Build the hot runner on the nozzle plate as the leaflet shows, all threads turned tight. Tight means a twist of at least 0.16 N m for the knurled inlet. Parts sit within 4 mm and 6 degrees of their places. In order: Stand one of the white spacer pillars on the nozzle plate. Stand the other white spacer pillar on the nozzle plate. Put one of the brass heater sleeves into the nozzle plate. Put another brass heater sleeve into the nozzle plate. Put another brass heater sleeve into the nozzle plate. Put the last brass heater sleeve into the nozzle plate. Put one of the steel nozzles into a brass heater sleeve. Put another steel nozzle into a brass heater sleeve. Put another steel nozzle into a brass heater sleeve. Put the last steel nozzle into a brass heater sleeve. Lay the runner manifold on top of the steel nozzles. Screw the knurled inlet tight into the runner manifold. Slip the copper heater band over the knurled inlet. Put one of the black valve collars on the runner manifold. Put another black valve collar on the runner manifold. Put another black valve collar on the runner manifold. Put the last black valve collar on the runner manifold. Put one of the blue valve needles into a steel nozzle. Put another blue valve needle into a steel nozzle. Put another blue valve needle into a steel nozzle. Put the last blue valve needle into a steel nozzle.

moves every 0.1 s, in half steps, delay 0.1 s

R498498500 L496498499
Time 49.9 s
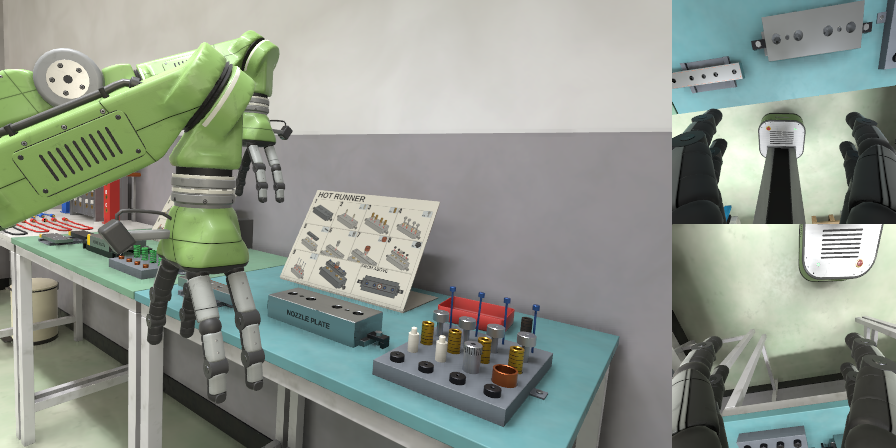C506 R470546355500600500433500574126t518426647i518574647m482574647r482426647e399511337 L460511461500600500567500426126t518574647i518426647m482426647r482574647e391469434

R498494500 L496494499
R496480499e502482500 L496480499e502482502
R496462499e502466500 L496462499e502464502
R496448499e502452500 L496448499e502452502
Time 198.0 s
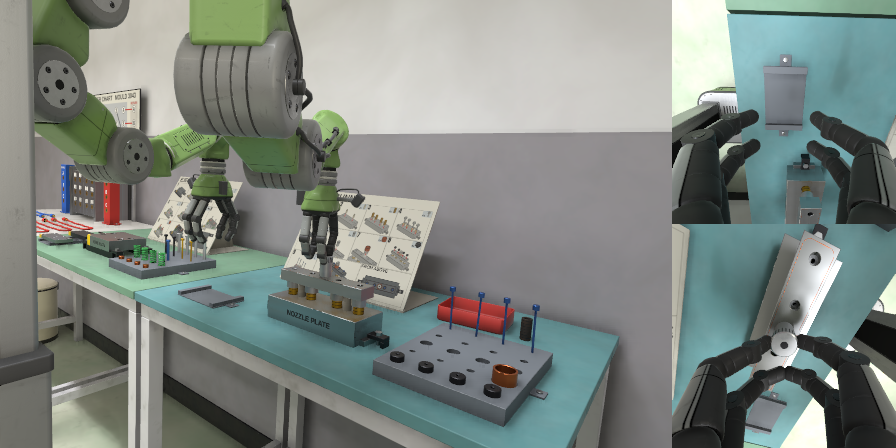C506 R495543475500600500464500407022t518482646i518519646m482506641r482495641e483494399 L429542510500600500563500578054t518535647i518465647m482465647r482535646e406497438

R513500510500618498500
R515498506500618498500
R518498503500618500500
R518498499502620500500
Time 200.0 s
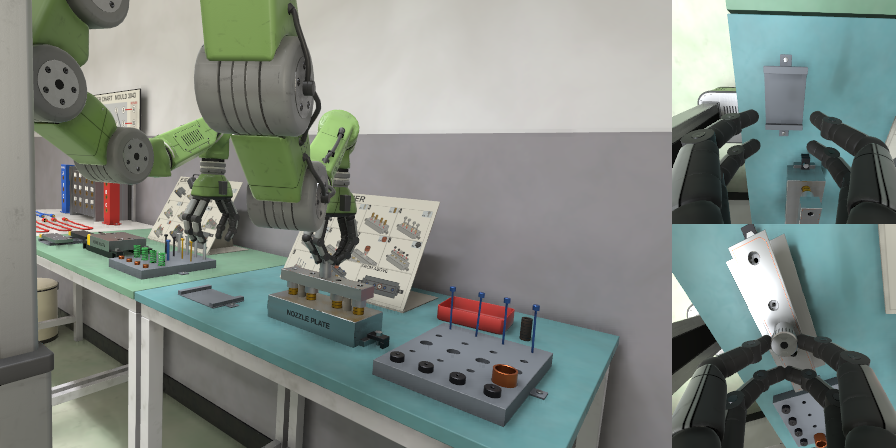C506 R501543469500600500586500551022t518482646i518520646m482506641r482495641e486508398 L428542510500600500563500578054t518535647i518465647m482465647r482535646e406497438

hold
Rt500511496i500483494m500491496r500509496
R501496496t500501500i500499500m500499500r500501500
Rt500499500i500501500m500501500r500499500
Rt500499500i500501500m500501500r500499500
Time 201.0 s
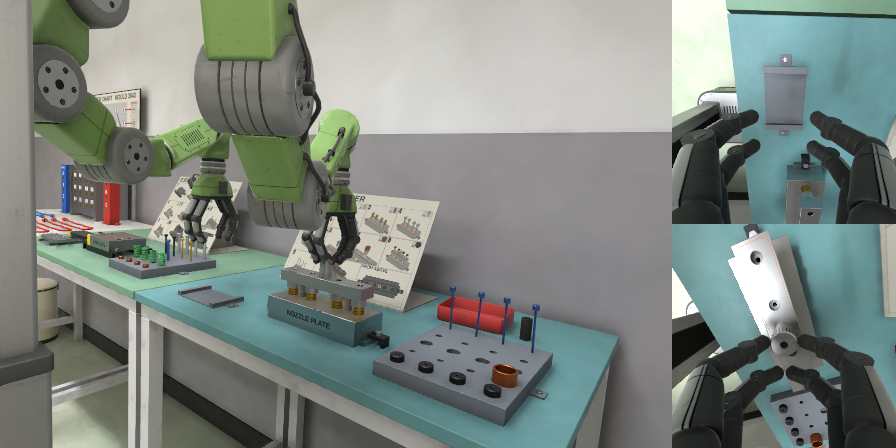C506 R501543469500600500581500559031t518477646i518524646m482511642r482490642e486507399 L429542510500600500563500578054t518535647i518465647m482465647r482535646e406497438

R510498512500398500500m500508502r500492502
R506498513500392500500m500505501r500495501
R504498513500392500500m500503501r500497501
R500498514500392500500
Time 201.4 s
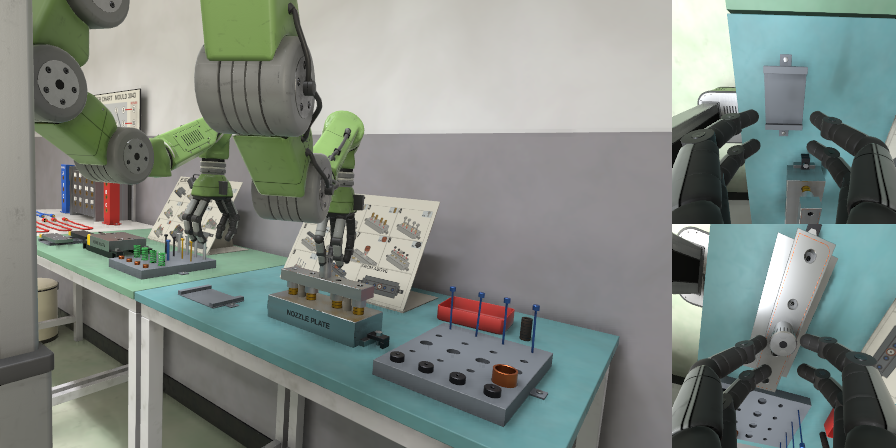C506 R503543472500600500522500598034t518475646i518525646m482523646r482477646e487505401 L429542510500600500563500578054t518535647i518465647m482465647r482535646e406497438

R496498514500390500500
R492498513502390500500
R490498511502392500500
R487498508500392500500
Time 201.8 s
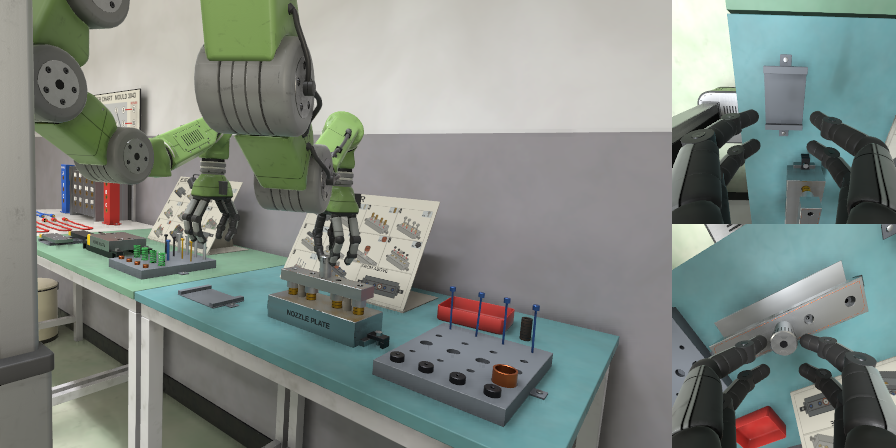C506 R503543476500600500444500583034t518475646i518525646m482525646r482476646e487501403 L429542510500600500563500578054t518535647i518465647m482465647r482535646e406497438

R485498506500392500500
R483498504500392500500
R482498499500394500500
R484498496500402500500
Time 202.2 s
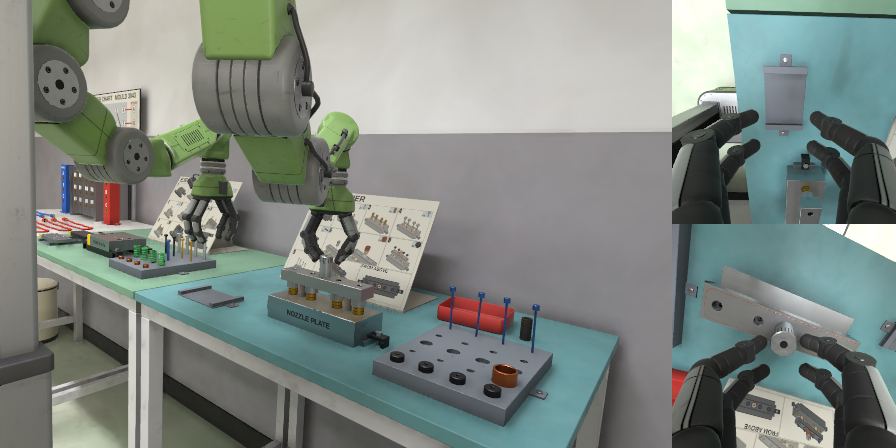C506 R500543478500600500402500518034t518475646i518525646m482525646r482476646e486499404 L429542510500600500563500578054t518535647i518465647m482465647r482535646e406497438

R487500494500418500500t500502500i500498500m500498500r500502500
R493498495500450500500t500508500i500492500m500493500r500508500
Rt500511500i500489500m500489500r500511500
Rt500511500i500489500m500489500r500511500
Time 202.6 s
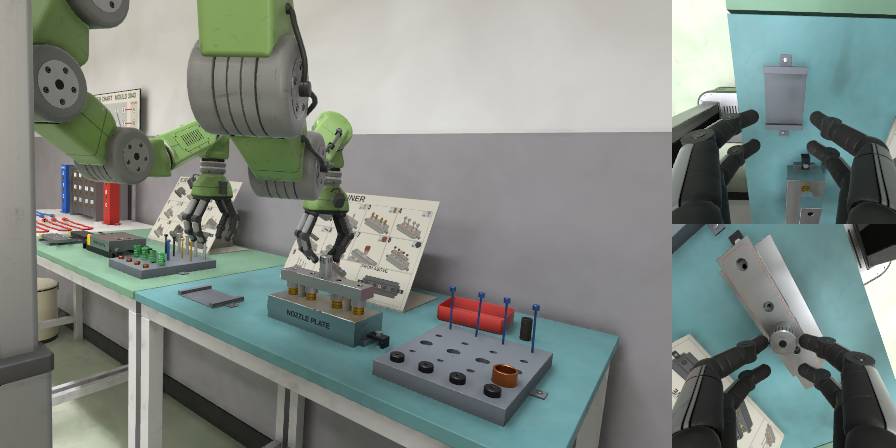C506 R497543477500600500408500461028t518478646i518522646m482522646r482478646e484497403 L428542510500600500563500578054t518535647i518465647m482465647r482535646e406497438

Rt500505498i500493497m500495498r500505498
Rt500515493i500477489m500483491r500518491
Rt500525486i500463479m500472482r500529482
Rt500528485i500461477m500473483r500528482
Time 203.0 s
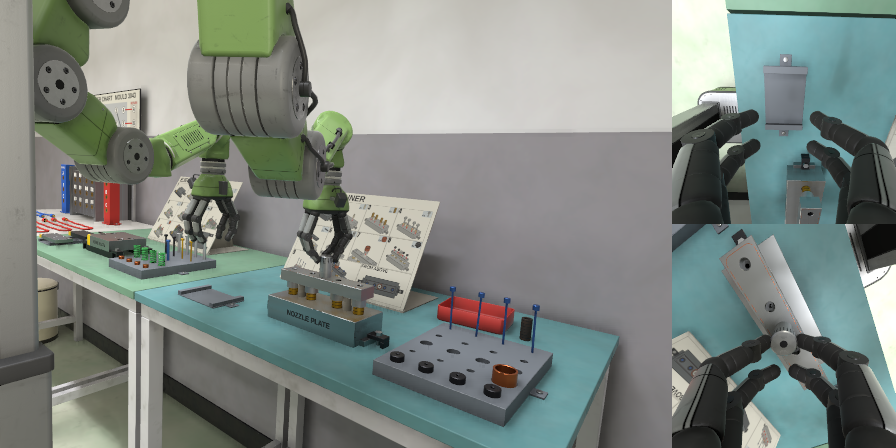C506 R497543477500600499408500460022t518481647i518519647m482510643r482491644e484497403 L429542510500600500563500578054t518535647i518465647m482465647r482535646e406497438

R500498498t500530484i500459476m500475485r500525484
hold
hold
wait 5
R504498499502526500500
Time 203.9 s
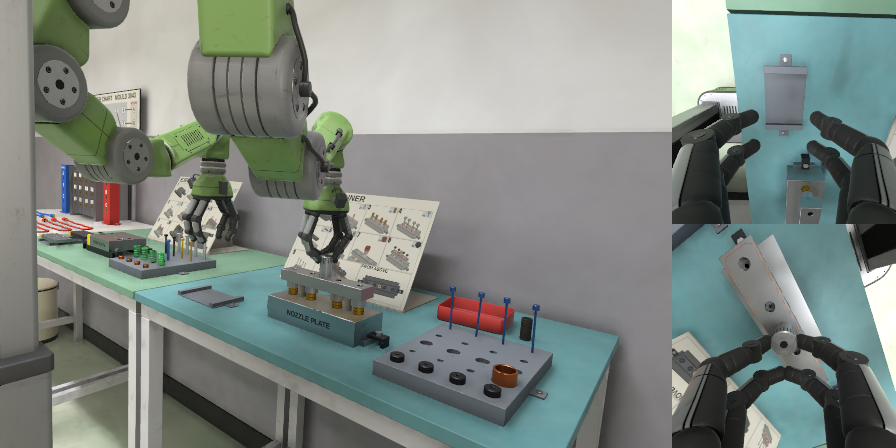C506 R497543478500600500408500461021t518482646i518519646m482505641r482495641e485497403 L429542510500600500563500578054t518535647i518465647m482465647r482535646e406497438

R508498499502558500500
R514498498500586500500
R517500496500606500500
R517500492500616500500
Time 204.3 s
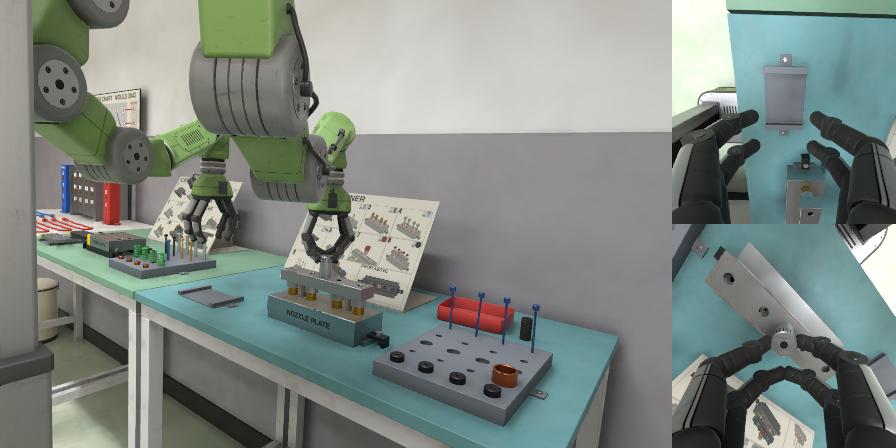C506 R499543478500600500400500497021t518482646i518519646m482505641r482495641e485499404 L429542510500600500563500578054t518535647i518465647m482465647r482535646e406497438

R516498488500620500500
R514498484500620500500
R511500481500616500500
R506500483500602500500
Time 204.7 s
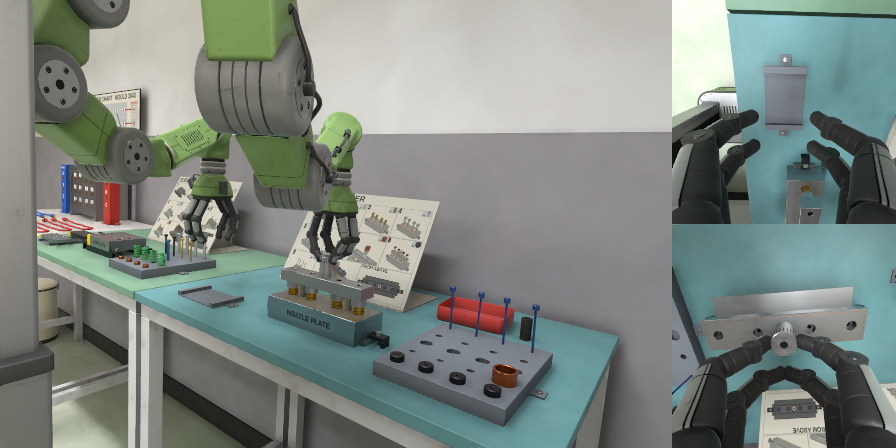C506 R502543476500600500433500574021t518482646i518519646m482505641r482495641e487502403 L429542510500600500563500578054t518535647i518465647m482465647r482535646e406497438

R504498484500588500500
R502498486500572500500
R500498488500558500500
R500498488500552500500
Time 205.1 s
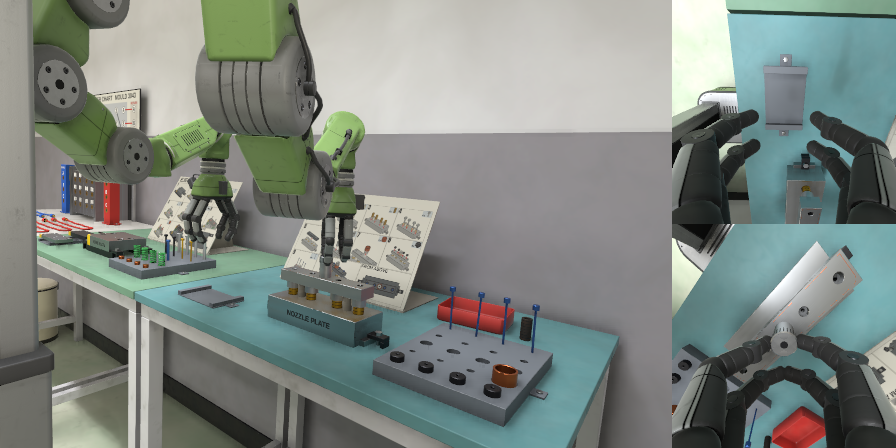C506 R503543473500600500493500600021t518482646i518519646m482505641r482495641e487504401 L429542510500600500563500578054t518535647i518465647m482465647r482535646e406497438

R499498490500552500500
R497498490500552500500
R497498490500550500500
R497498492500542500500
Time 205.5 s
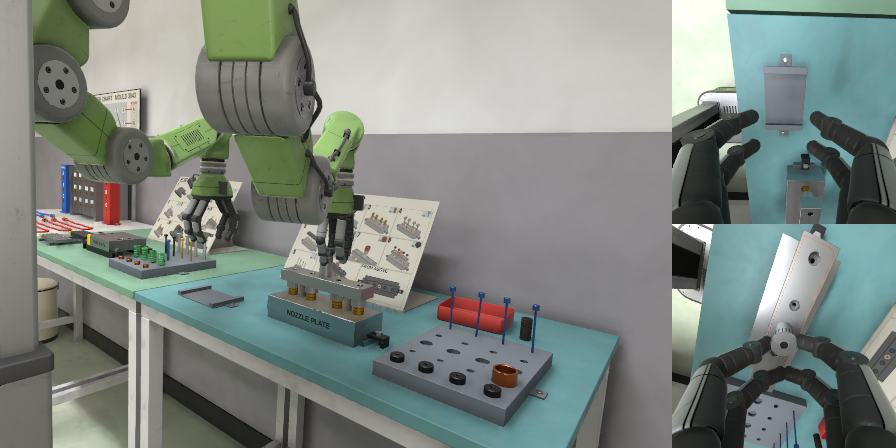C506 R503543472500600500531500595021t517482646i518519646m482505641r482495641e487506400 L428542510500600500563500578054t518535647i518465647m482465647r482535646e406497438

R499498492500530500500
R499498494500516500500
hold
hold
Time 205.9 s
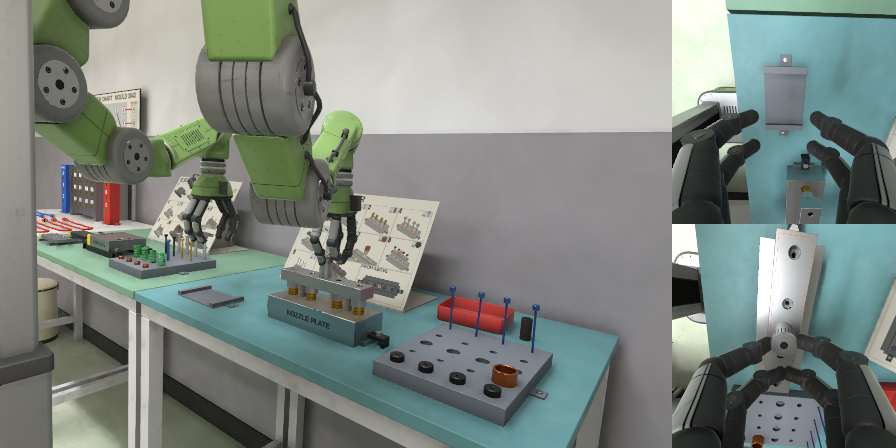C506 R502543471500600500551500586020t516482646i518519646m482505641r482495641e486507399 L429542510500600500563500578054t518535647i518465647m482465647r482535646e406497438

hold
Rt503529485i499459476
Rt501515494i499477491m500487493r500513493
Rt499500500i500499500m500499500r500501500
R501496496t500499500i500501500m500501500r500499500
Rt500499500i500501500m500501500r500499500
Rt501499499i500501499m500501499r500499499
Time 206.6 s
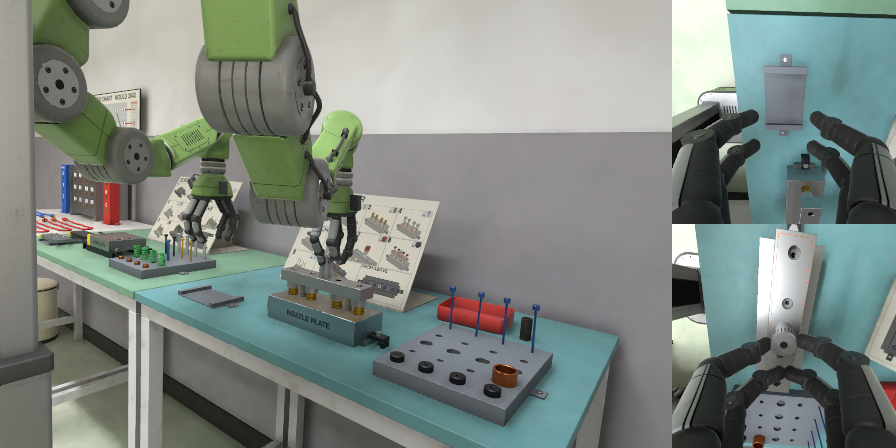C506 R503543471500600500551500586024t516480647i518521647m482507642r482494642e486506399 L429542510500600500563500578054t518535647i518465647m482465647r482535646e406497438

Rt500498500i500502500m500502500r500498500
Rt501494500i500505500m500511502r500489502
R500496498t501495500m500513504r500486504
R500490498t502498500i500502500m500513504r500487504
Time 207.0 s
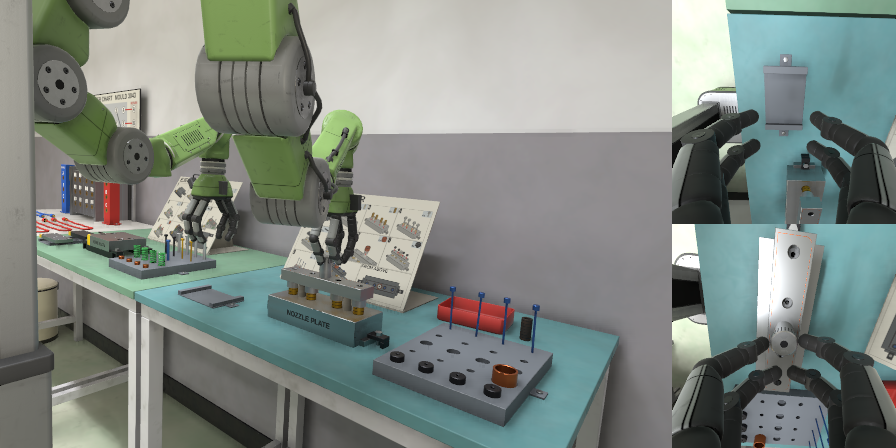C506 R503543471500600500552500586033t517476646i518524647m482513643r482487643e486506399 L429542510500600500563500578054t518535647i518465647m482465647r482535646e406497438

R500480498r500492503
R501470496m500505501r500495501
R503468492t500496500i500503500m500507501r500493500
R514476486500492500500
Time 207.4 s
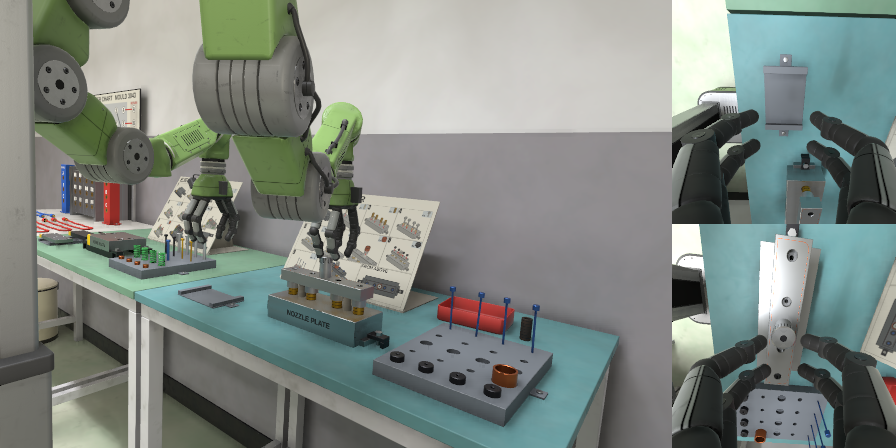C506 R503539471500600500552500586035t518475646i518526647m482524646r482476646e487505400 L429542510500600500563500578054t518535647i518465647m482465647r482535646e406497438

R531488470500482502500r500496500
R554496449500470502500
R572500433500460500500
R581500425500452498500
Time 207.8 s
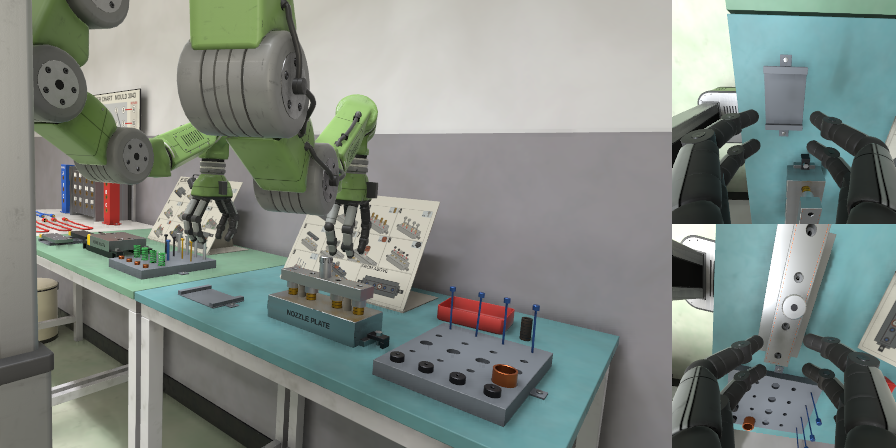C506 R511536463499600500537500593042t518471646i518529647m482528647r482471646e489502396 L428542510500600500563500578054t518535647i518465647m482465647r482535646e406497438

R586500421500450498500
R586500421498450500500
R588502422498448500500
R586510421498448500500
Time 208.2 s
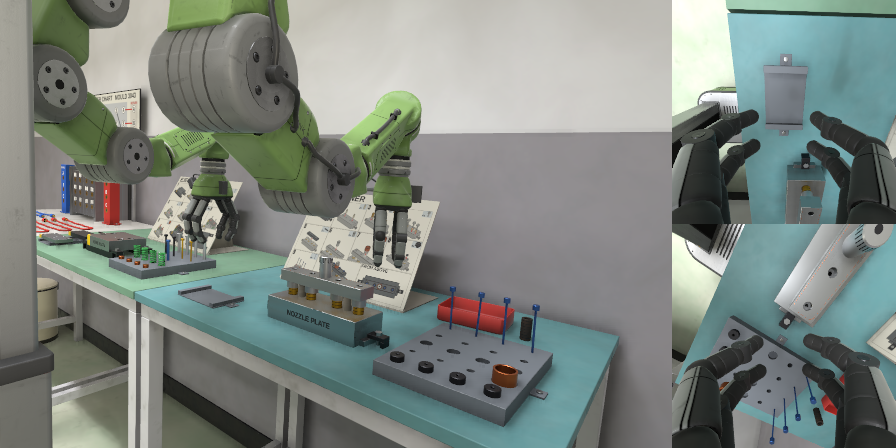C506 R529536447499600501501499600042t518471646i518529647m482529647r482471646e492501385 L429542510500600500563500578054t518535647i518465647m482465647r482535646e406497438

R586524421498448498500
R586544421498448498500
R586558421500450498500
R588566422500450500500
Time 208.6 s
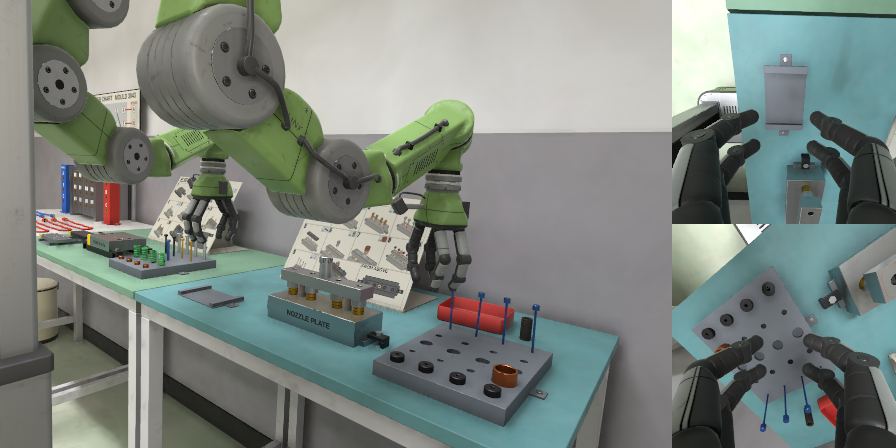C506 R548543430499600500463500593042t518471646i518529647m482529647r482471646e496502378 L429542510500600500563500578054t518535647i518465647m482465647r482535646e406497438

R586568423500450498500
R581564427500452498500
R572556435498456498500
R553540451498468498500
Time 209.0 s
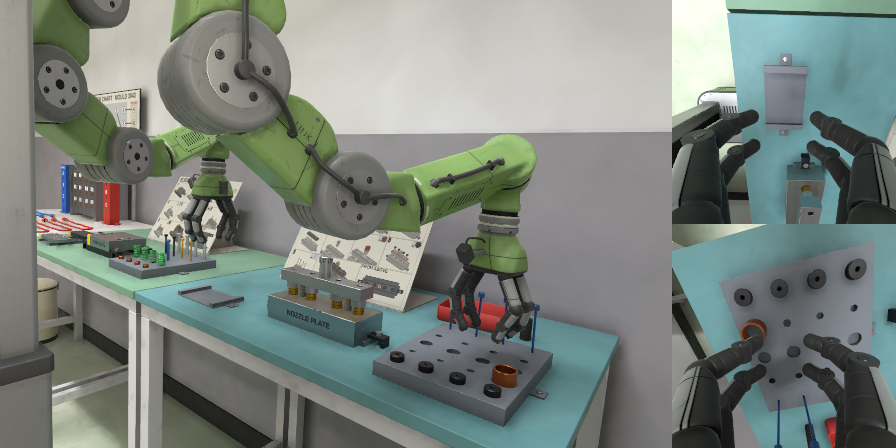C506 R566558414499600500433499574042t518471646i518529647m482529647r482471646e501505374 L429542510500600500563500578054t518535647i518465647m482465647r482535646e406497438

R531524470500482498500
R512510488500492498500
hold
hold
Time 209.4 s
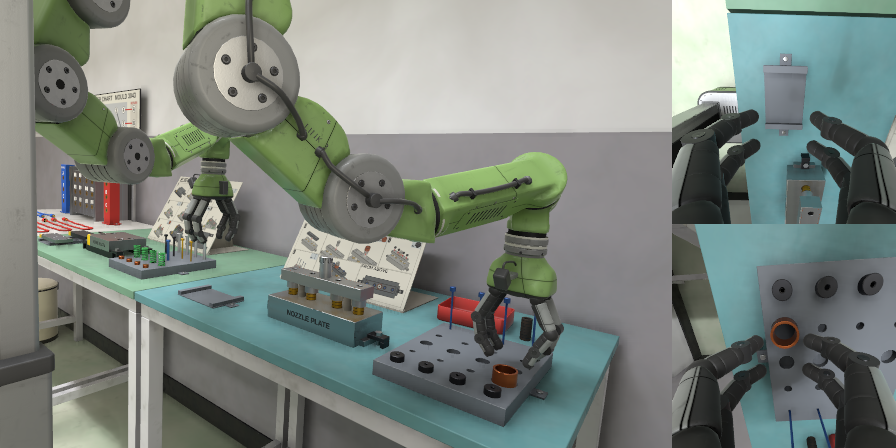C506 R572562409499600500424499565042t518471646i518529647m482529647r482471646e505506373 L429542510500600500563500578054t518535647i518465647m482465647r482535646e406497438

hold
Re496460497
Re496460497
R498500500
hold
R498500500
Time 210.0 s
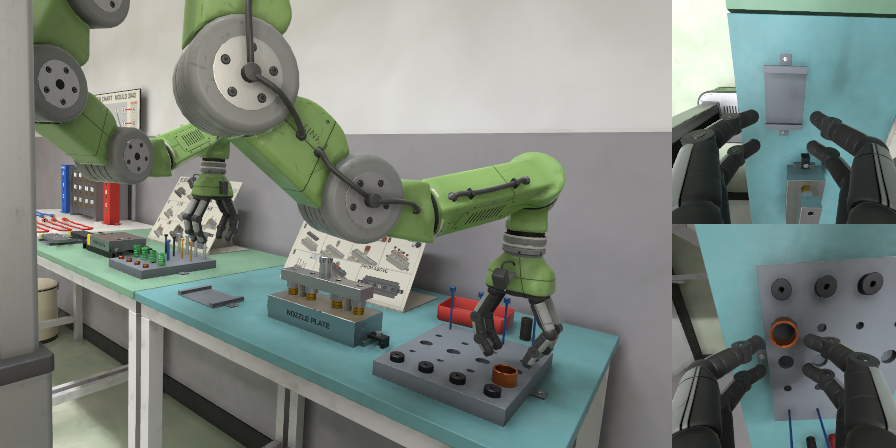C506 R572562409500600500424500565042t518471646i518529647m482529647r482471646e505506373 L429542510500600500563500578054t518535647i518465647m482465647r482535646e406497438

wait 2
R498504498
R498512498
R498522498
R500528500500500498500t500502500i500497500m500497500r500502500
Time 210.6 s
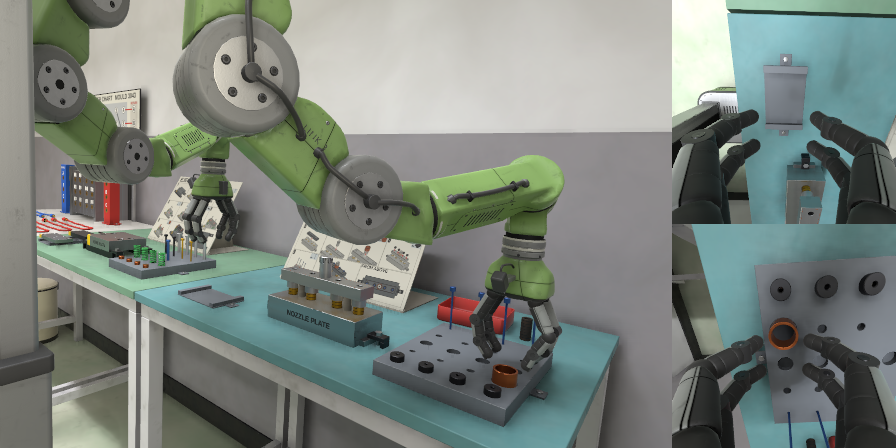C506 R572564409499600500424500565042t518471646i518529647m482529647r482471646e505506373 L429542510500600500563500578054t518535647i518465647m482465647r482535646e406497438

R498526500t500508500i500491500m500491500r500508500
R498516498t500511500i500488500m500488500r500511500
R498508498i500493500m500493500r500508500
Rt500505498i500489496m500492497r500507497
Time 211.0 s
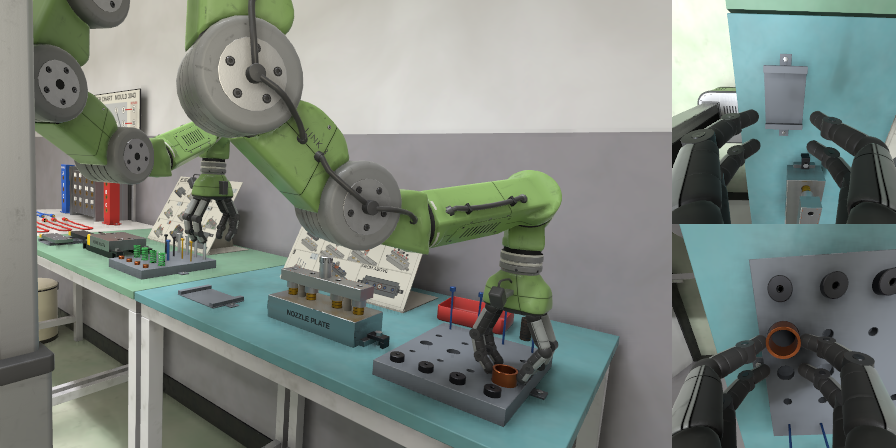C506 R572569409500600500424500565032t518476647i518524647m482521647r482478646e504508372 L429542510500600500563500578054t518535647i518465647m482465647r482535646e406497438

Rt500512494i500477490m500484492r500515493
Rt500518492i500469486m500477488r500522489
Rt500519492i500472487m500483491r500517492
Rt500522492i500470487m500489495r500512495
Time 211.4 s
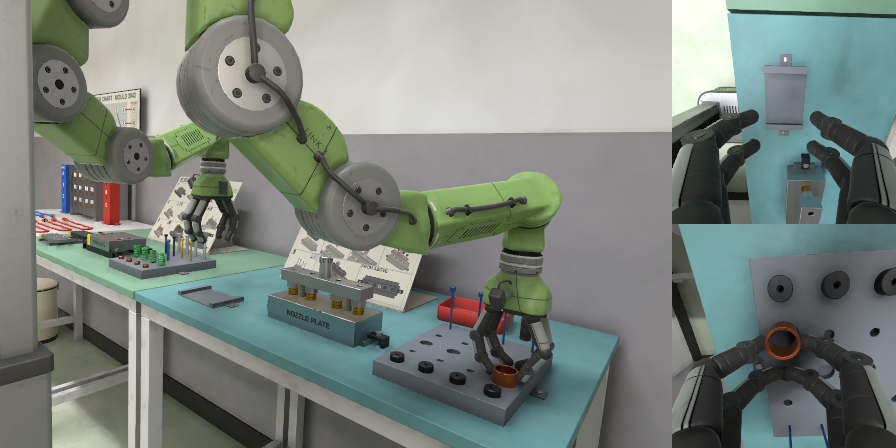C506 R572569409500600500424500565030t518476646i518522646m482505640r482493640e504508372 L429542510500600500563500578054t518535647i518465647m482465647r482535646e406497438

hold
hold
R498482498
R496460499
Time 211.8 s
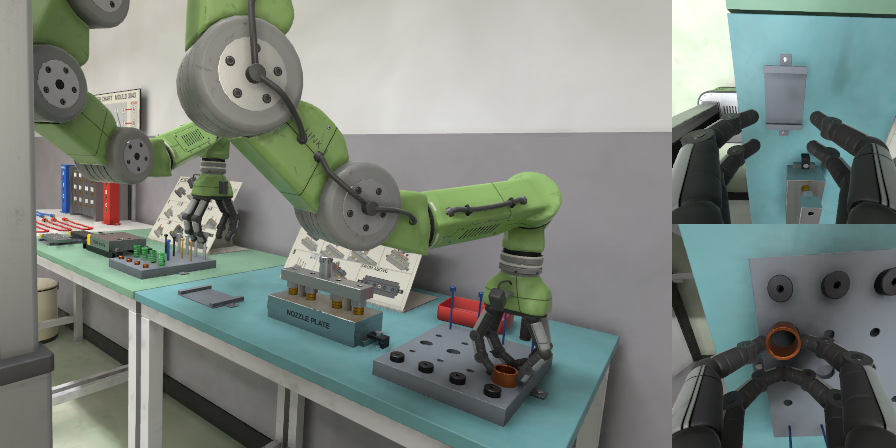C506 R572569409500600500424500565029t518477646i518522646m482505640r482494641e504508372 L429542510500600500563500578054t518535647i518465647m482465647r482535646e406497438

R488432510
R472412524
R451400546500498500500
R430400563
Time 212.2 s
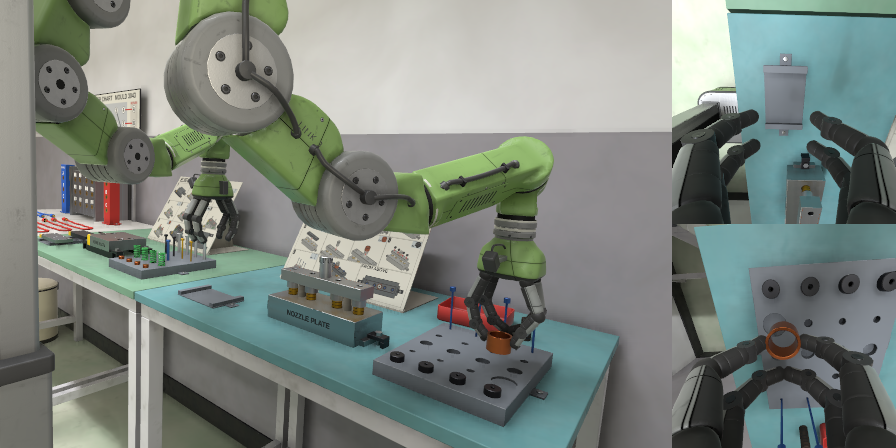C506 R568554413501600500424500565029t518477646i518522646m482505640r482494641e503505373 L429542510500600500563500578054t518535647i518465647m482465647r482535646e406497438

R421406576500498502500
R416418579500496502500
R416446579
R416474579500498502500
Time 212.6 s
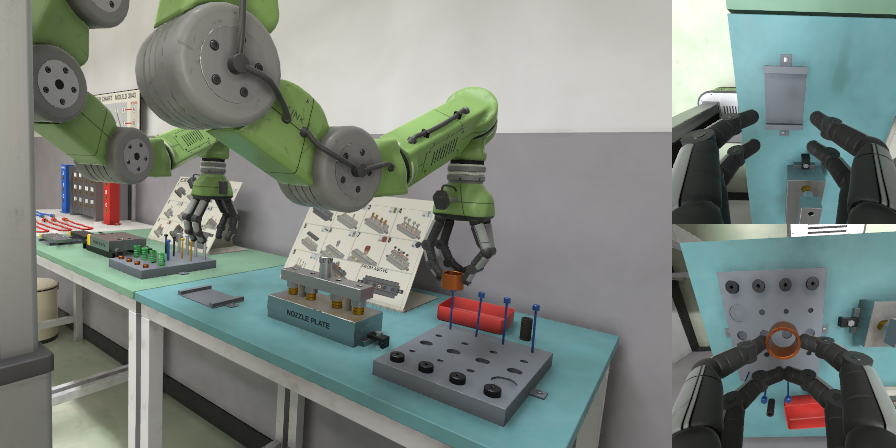C506 R552536429501600500423501564029t518477646i518522646m482505640r482494641e499498377 L429542510500600500563500578054t518535647i518465647m482465647r482535646e406497438

R416492577500498502500
R416496577
R416498577502498502500
R416498577502496502500
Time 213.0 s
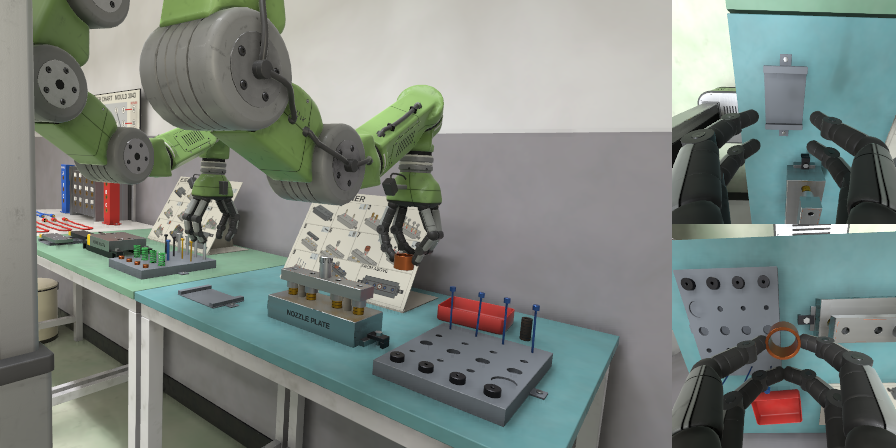C506 R534534446501600499422501563029t518477646i518522646m482505640r482494641e495497384 L429542510500600500563500578054t518535647i518465647m482465647r482535646e406497438

R417498575
R417498575502498500500
R418498577502498500500
R421498576
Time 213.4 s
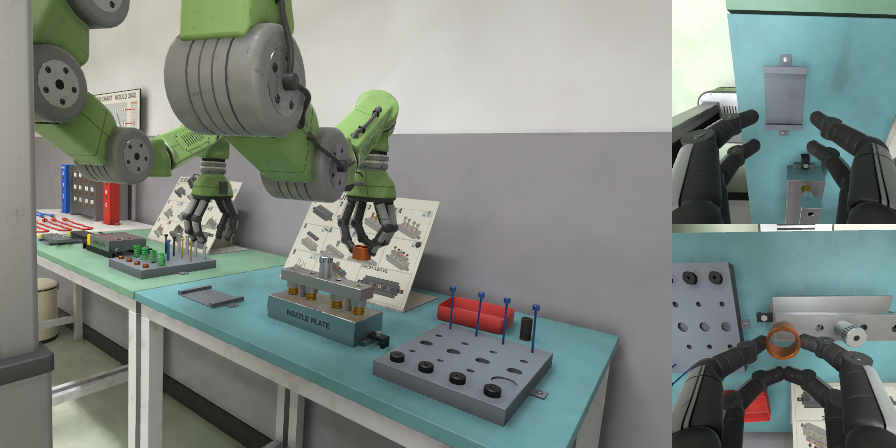C506 R516534462501600500421501561029t518477646i518522646m482505640r482494641e491497393 L429542510500600500563500578054t518535647i518465647m482465647r482535646e406497438

R428500567502498500500
R440502552
R463504531502498502500
R484506512
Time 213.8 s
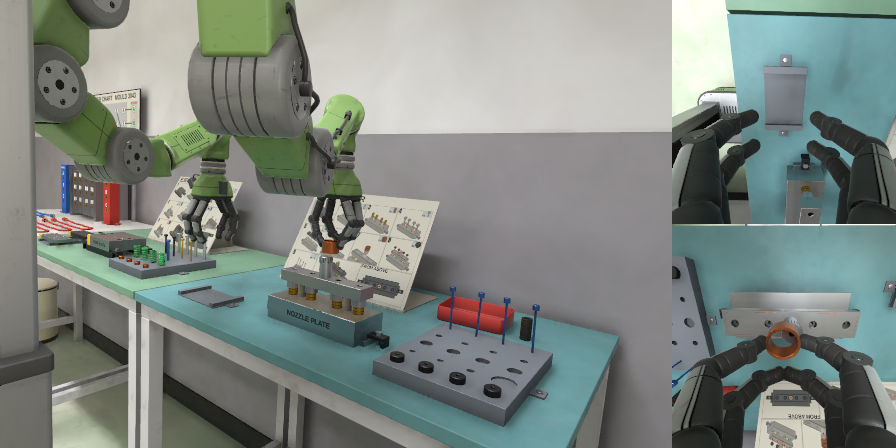C506 R502535476501600499420501560029t518477646i518522646m482505640r482494641e487496403 L429542510500600500563500578054t518535647i518465647m482465647r482535646e406497438

hold
R501500496
hold
hold
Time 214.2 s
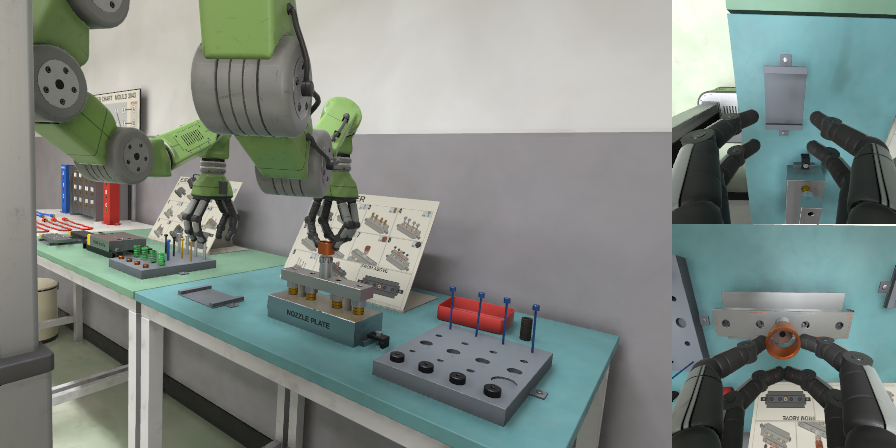C506 R501536477500600500420500560029t518477646i518522646m482505640r482494641e487496405 L429542510500600500563500578054t518535647i518465647m482465647r482535646e406497438

hold
hold
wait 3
R501500496
R501504496498500498500
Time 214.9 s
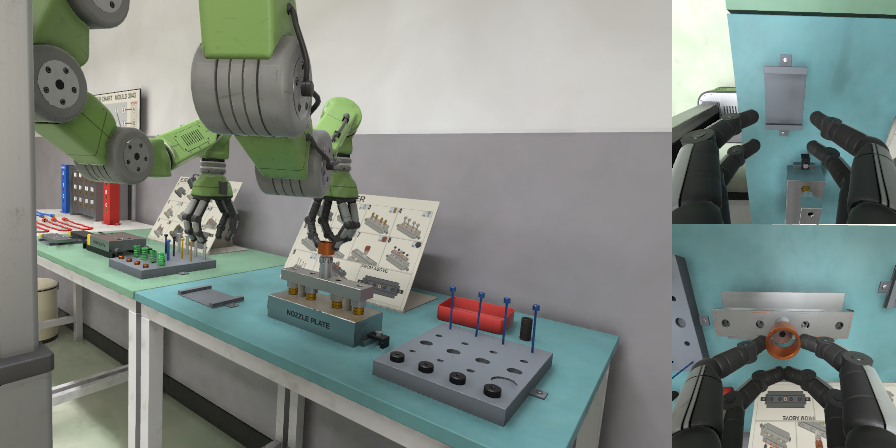C506 R501536477500600500420500560029t518477646i518522646m482505640r482494641e487496405 L429542510500600500563500578054t518535647i518465647m482465647r482535646e406497438

R501508496
R501508496
R501508496
R501510496
